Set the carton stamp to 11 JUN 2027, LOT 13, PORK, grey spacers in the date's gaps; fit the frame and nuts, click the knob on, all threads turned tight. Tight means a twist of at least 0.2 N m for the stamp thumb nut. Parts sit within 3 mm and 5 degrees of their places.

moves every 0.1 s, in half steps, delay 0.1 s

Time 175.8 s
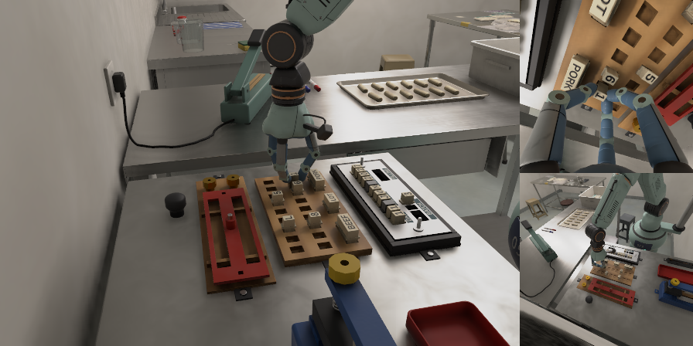C528 R508595434499600500402499482011t500476649i506505644m494505644e569475410

R508444496
R523450487
R542464478499500497500
R565480465501500496500
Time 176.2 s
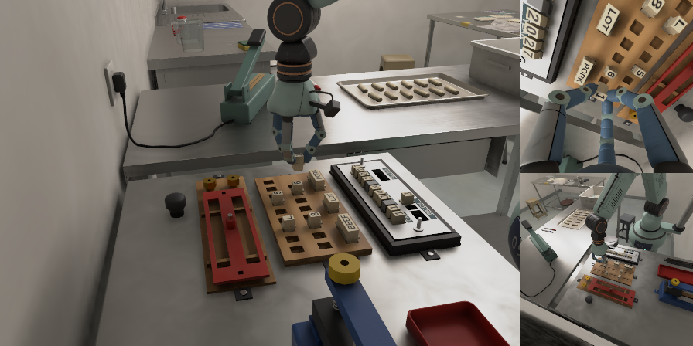C528 R511586432499600501402499482011t500476649i506505644m494505644e575470408

R584492455501500496500
R595498449501500496500
R596500447501500496500
R596500447501500496500
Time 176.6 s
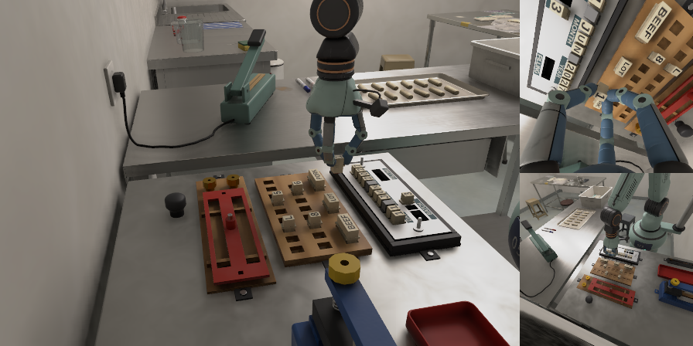C528 R532584420502600501402502482011t500476649i506505644m494505644e590460400

R595500449499500494500
R591502451499500494500
R583504457501500496500
R560512468501500496500
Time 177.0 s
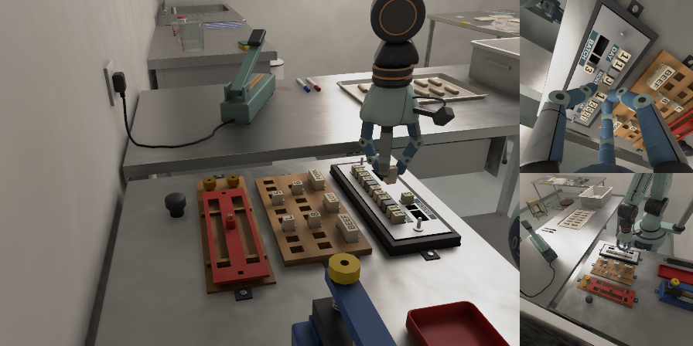C528 R552584409505600502402505482011t500476649i506505644m494505644e603454395

R537518482
R516520491
R504516498
R500512500
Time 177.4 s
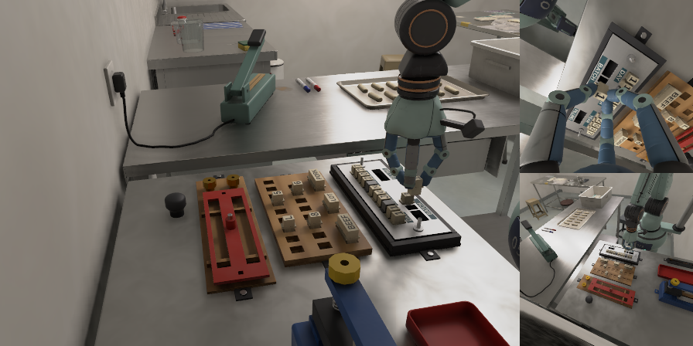C528 R557588407506600502402506482011t500476649i506505644m494505644e603454395

hold
R500502500
hold
hold
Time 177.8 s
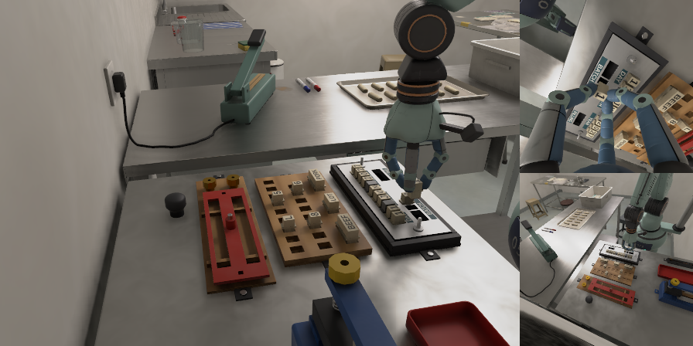C528 R557589407506600502402506482011t500476649i506505644m494505644e601454395

hold
R499510502502500501500
R501518503503502502500
R501520503
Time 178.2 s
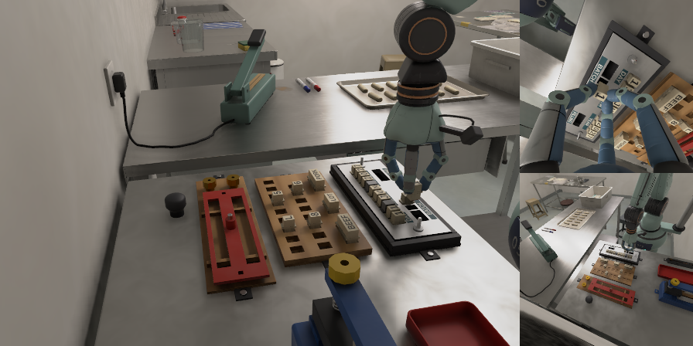C528 R557591407505600503402506483011t500476649i506505644m494505644e600455395

R500518500
R502518501
R500514500
R500512500
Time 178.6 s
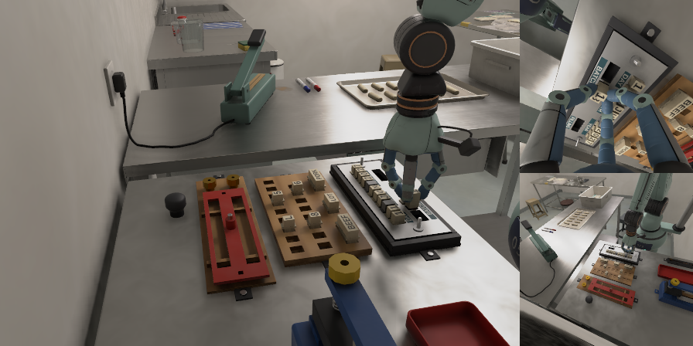C528 R557595407505600503402506483011t500476649i506505644m494505644e596457396

R500514500
R500514500
R500512500
R500508500
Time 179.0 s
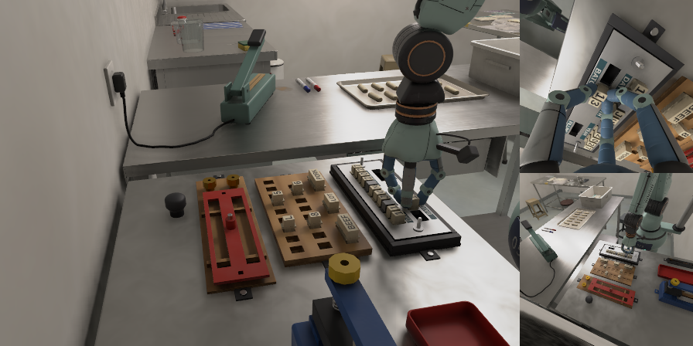C528 R557597407505600503402506483011t500476649i506505644m494505644e594458396

hold
Rt500509498
hold
Rt500497499i503502500m497502500
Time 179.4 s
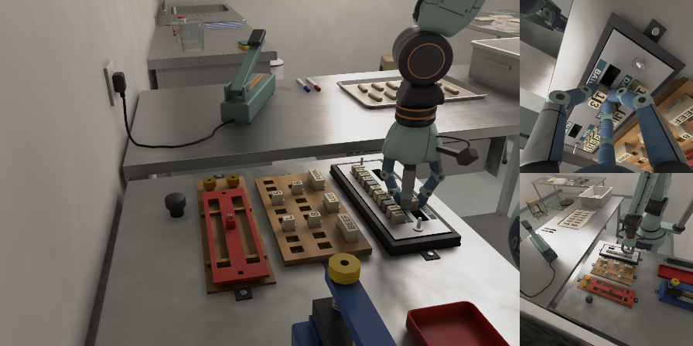C528 R557598407505600503402506483011t500476649i506505644m494505644e593458397

hold
Rt500496499m497502500
Rt500496499i503501500m497502500
Rt500494500i503501500m497502500
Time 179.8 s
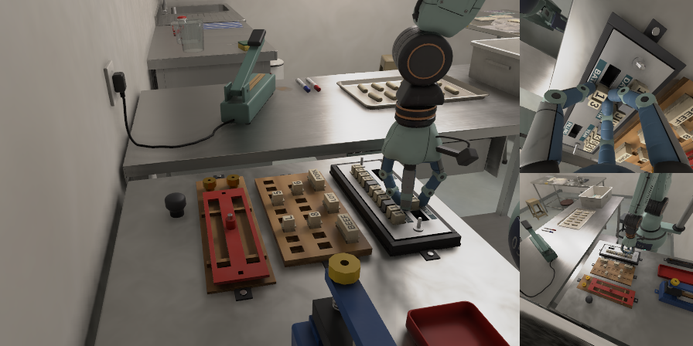C528 R557598407505600503402506483017t500472648i508506644m491507644e593458397

Rt500494500i504502501m496501501
Rt500497500i504501502
Rt500500499i502500502m499499502
Rm500499501
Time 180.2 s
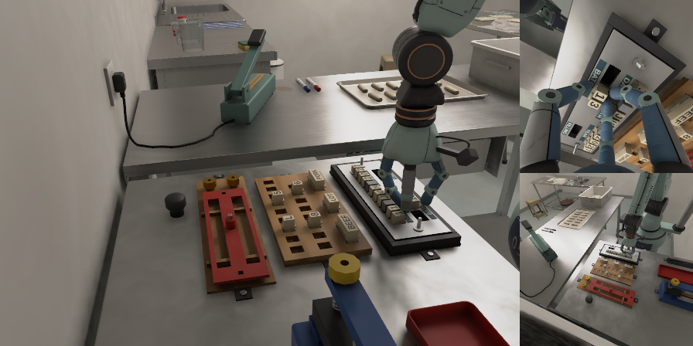C528 R557598407505600503402505483027t500466648i513508645m487508645e593458397

Rt500501499i500500501m500499501
hold
hold
R500486500i501500501
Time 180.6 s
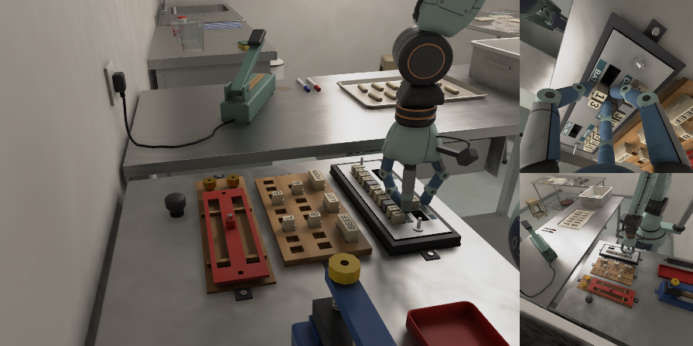C528 R557598407505600503402505483026t500468647i513508646m487508646e593458397

R499472502
R489470502
R473474504499500502500
R447482507498500503500i499500500
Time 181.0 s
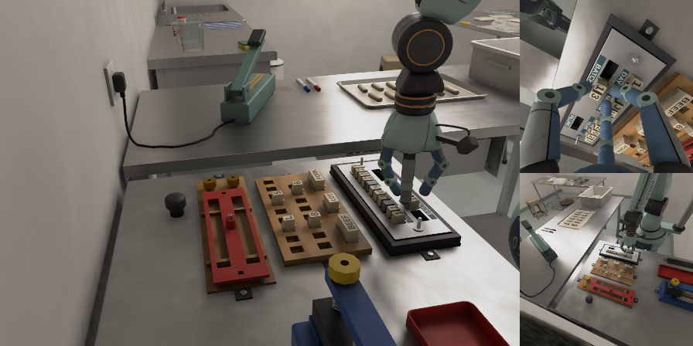C528 R556593408505600503402505483026t500468647i514508647m487508646e597456396

R424492511498500503500
R406498513499500504500
R399502513498498506500
R407506512
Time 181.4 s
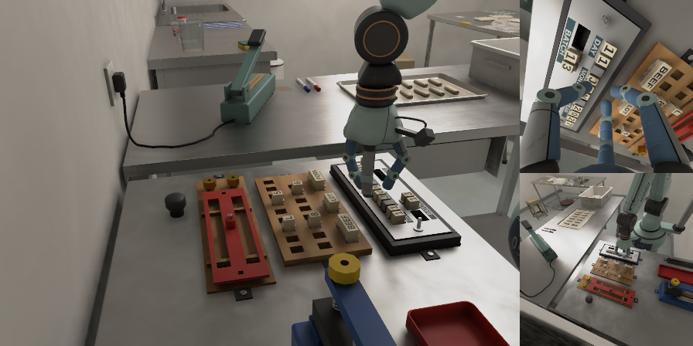C528 R535591410502600501402502483026t500468647i513508647m487507646e588460398

R422510512498500503500
R447520507498500503500
R471528504499500504500
R489526502
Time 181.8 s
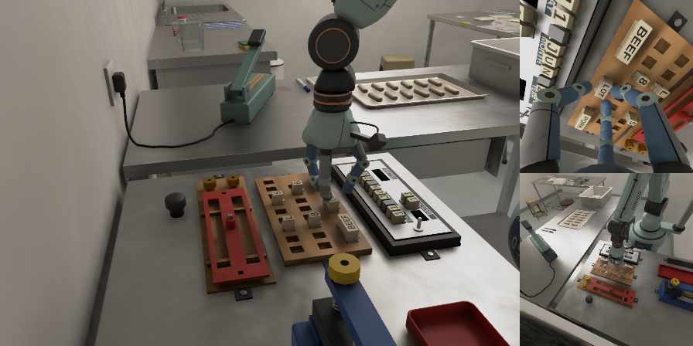C528 R523594412500600500402500482026t500468647i513508647m487508646e580465400

R498518499
R501512498
R500508500
hold
